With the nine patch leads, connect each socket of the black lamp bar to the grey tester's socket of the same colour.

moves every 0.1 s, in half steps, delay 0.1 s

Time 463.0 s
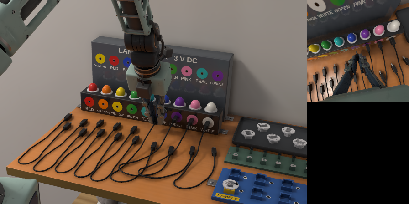C525 R508641529514591539594500467011e477515444

hold
hold
hold
hold
R501498506
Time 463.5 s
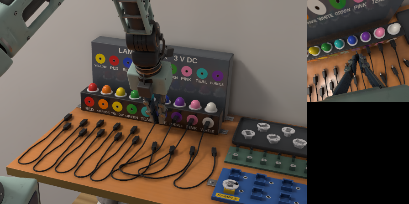C525 R509641530514591539594500467011e478515444

R502496512500498500500
R504498517
R507500521
R508500525
R509500534
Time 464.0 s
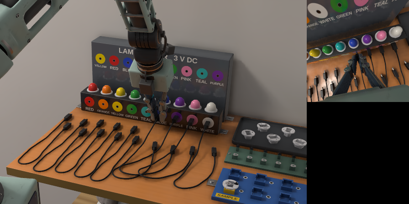C525 R509641532513591538595500468011e479517445

R508500527
hold
R503500508
R498500500
R498500498
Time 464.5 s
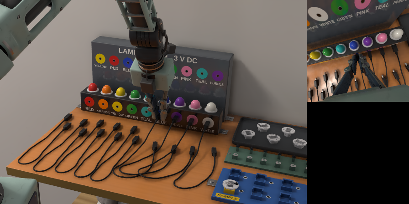C525 R510641534514591539595500467011e479518445

hold
hold
R498500498500500500511
hold
hold
hold
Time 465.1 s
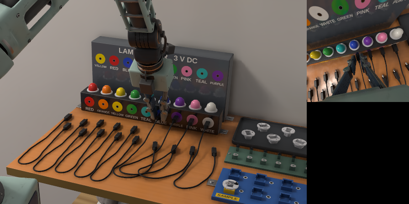C525 R510641533514591539595500467021e478518445

R499492496
R493478491
R482468481
R467464473
R450472469
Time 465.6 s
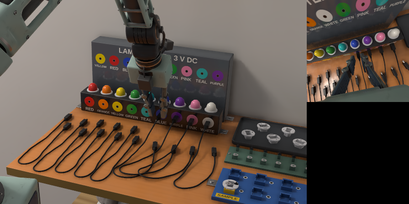C525 R508637531514591539595500467022e477513443

R436488469
R437506475
R452520483
R471526492
R488522498
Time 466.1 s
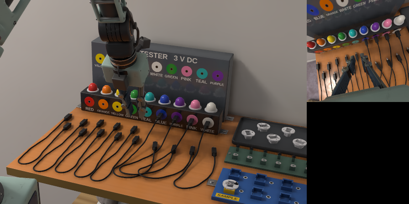C525 R493635524514591539594499467022e466505442

R498514502
R500508500
hold
hold
R500500500
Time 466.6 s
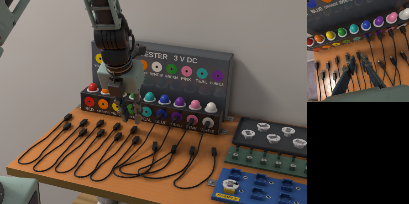C525 R492639524514591539594499467022e465507444

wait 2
R503528508
R506554515
R504548513
R501526506
R500508502
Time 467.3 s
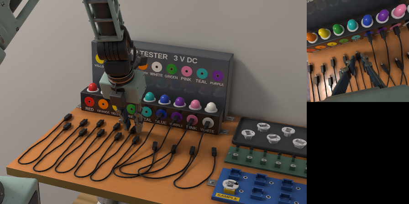C525 R493647526514591539595500467022e466513449

hold
hold
R500502500500500500490
R500502500500500500490
R500502500500500500490
R500502500500500500484
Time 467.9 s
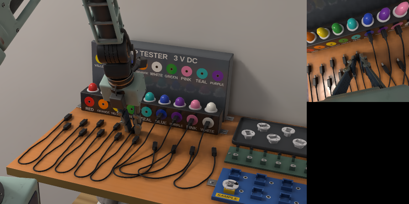C525 R493648526514591539594500467012e466513449

hold
hold
hold
hold
R500496500
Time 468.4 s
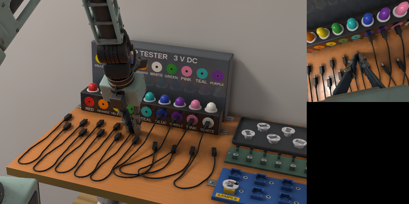C525 R493648526514591539595499467011e466513449

R502486502
R505474507
R512464512
R522468519
R526484528
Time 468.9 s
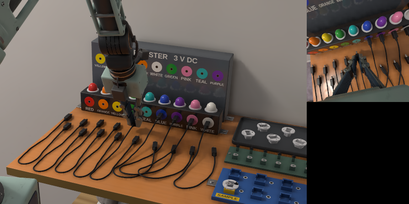C525 R494642528514591539594499467011e467511447

R520498527
R513500520
R505498511502498500500
R501500506
hold
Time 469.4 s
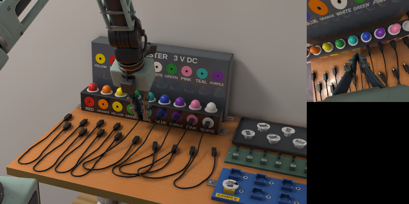C525 R498641533513591539595500468011e471514447

hold
hold
R503500505
R505500511500502500500
R506500517
R507500521
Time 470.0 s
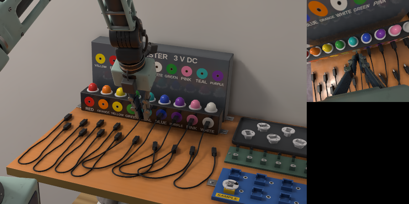C525 R499641535513591540595500468011e471515448

R508500527500500498500
R511500536
R510502528
R507502521
R505502511
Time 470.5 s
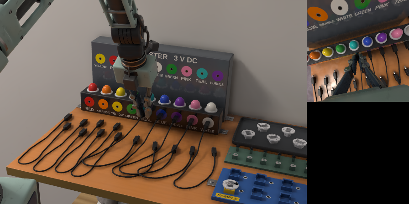C525 R500641537514592537594499467011e471518450

R502502502
R500500500
hold
hold
R500500502500498500511
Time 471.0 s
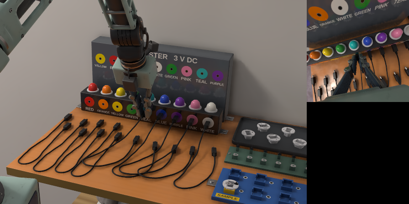C525 R500641537514591539594499467011e471517449

hold
hold
hold
R500498498
R493484489
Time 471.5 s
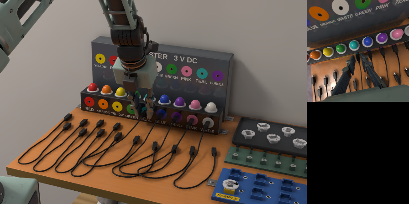C525 R500641537514591539595499468022e471517449

R485468478500502500500
R465464463
R446470452500502500478
R429484445
R425500447500502500500
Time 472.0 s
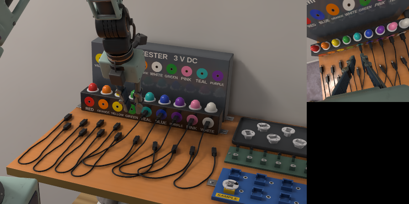C525 R488633527515591539594499466012e461504443

R437518459
R454528469498502502500
R478530485
R492522497
R498514500
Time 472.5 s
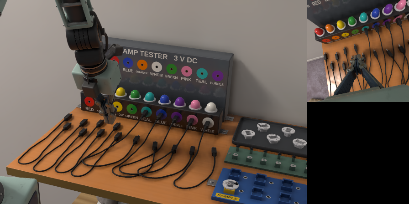C525 R478639520515591539594500465000e452502445

R500506500
hold
hold
hold
R500522500
R500540500500500498500
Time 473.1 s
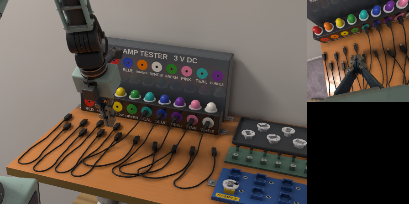C525 R478640520515591539594500465000e452503446

R504538499
R510518497
R519506493
R519498495
R508486497
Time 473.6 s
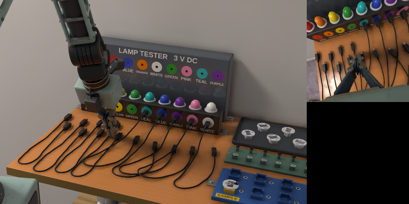C525 R480647519516591539594499465000e453508450

R497472504500500500522
R497470518
R506478531500498500500
R507482537
R501484536
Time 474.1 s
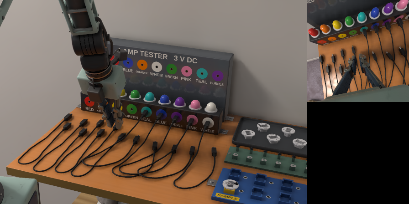C525 R481641522515591539594499466018e455505447

R492490525
R490498513
R493500505
R496500501
hold
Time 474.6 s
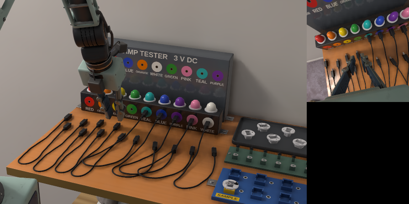C525 R480639528515591539594499466022e454507449

hold
hold
R503528507500498502500
R504552513500496502500
R505548511
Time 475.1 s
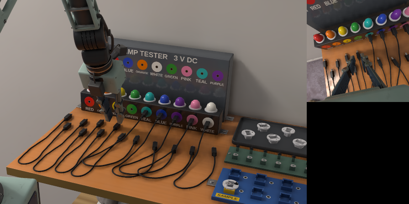C525 R480643529514591539594500467022e455508450

R501526506500498500500
hold
hold
R500504500500500500478
hold
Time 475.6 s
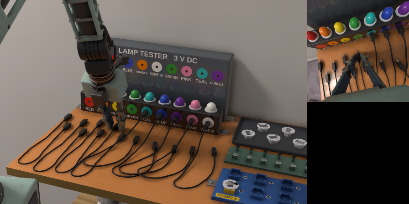C525 R481648530514591539595500468021e457513453

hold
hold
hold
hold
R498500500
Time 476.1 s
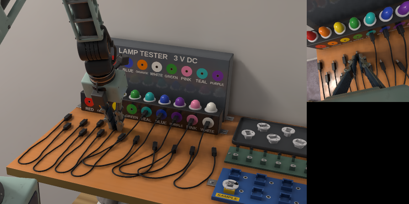C525 R481648530514591539595499468011e457513453

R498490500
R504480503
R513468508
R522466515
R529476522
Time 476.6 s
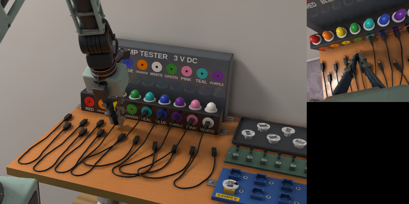C525 R483642532514591539595500468012e459511450

R529492526
R521500523
R510500518
R503500508
hold
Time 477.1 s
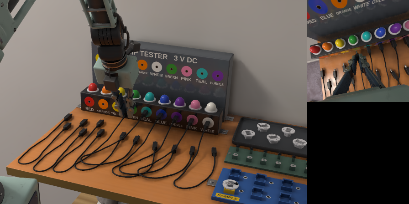C525 R488641537513591539595500468011e463514451

hold
hold
R503498507500502498500
R506498513
R508500517
R507500521502500500500
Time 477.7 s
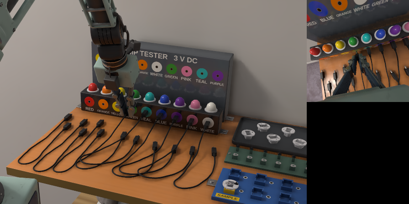C525 R488641538514591539594499467011e462514452

R508498525e513516506
R510500530
R509500523
hold
R504500513
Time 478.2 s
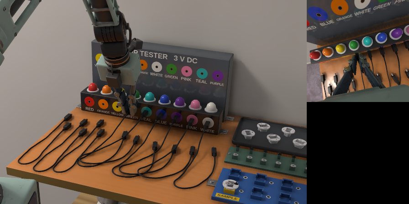C525 R489641541514592538594499467011e464517453

R502500502
R500500500
hold
hold
R502500502500500500511
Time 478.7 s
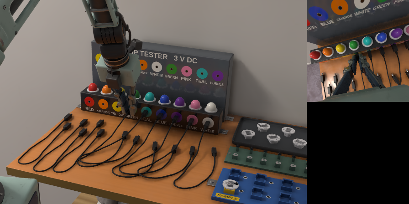C525 R489641541514591539594499467011e463516453

hold
hold
hold
R498496498
R492482489
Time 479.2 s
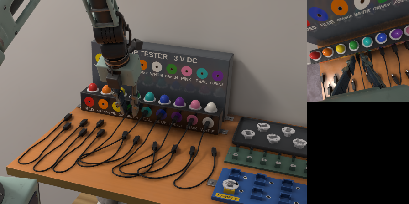C525 R490641541514591539594499467022e464516453

R483468477
R463464464500502500500
R442470455500502500478
R424486451500502500500
R422502451
